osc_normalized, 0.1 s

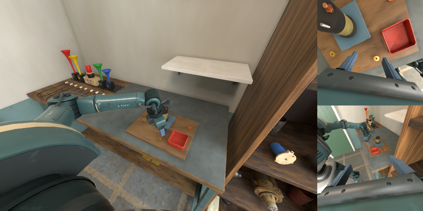R 384 -227 356, 13 89 -43, 99 -11 7, 110. L 458 281 82, 22 -1 -98, -53 -84 -11, 72. Base. Head 34 36. Camera 102 48 537, 67 45 -59, 55 -83 0

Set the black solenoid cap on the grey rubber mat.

[0.000, 0.000, 0.000, 0.000, 0.000, 0.000, -1.00, 0.055, 0.039, 0.081, -0.053, -0.122, 0.076, -0.31, 0.000, 0.000, 0.000, 0.000, 0.000]
